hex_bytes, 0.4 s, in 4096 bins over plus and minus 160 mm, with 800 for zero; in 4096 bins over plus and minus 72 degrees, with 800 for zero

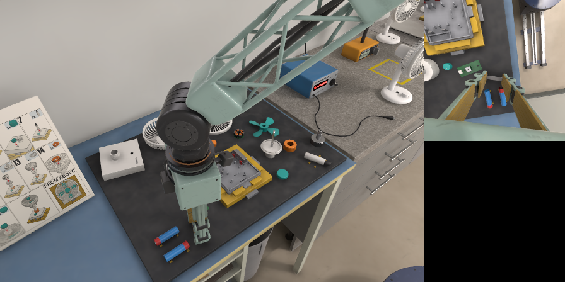R -45 645 380, 0 100 0, 30 0 -95, 47. Camera 689, -1 69 72, 100 2 0

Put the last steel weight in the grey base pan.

8537796FC8008027E3C2D
